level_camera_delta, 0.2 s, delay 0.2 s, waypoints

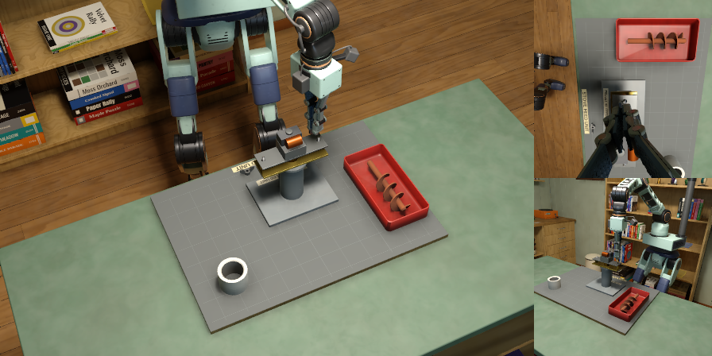R 69 1166 1131, 1 100 0, 63 -1 -77, 3. Base. Camera 1388, -2 77 64, 100 3 0

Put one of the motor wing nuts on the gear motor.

R509509500500500500498 B501499500
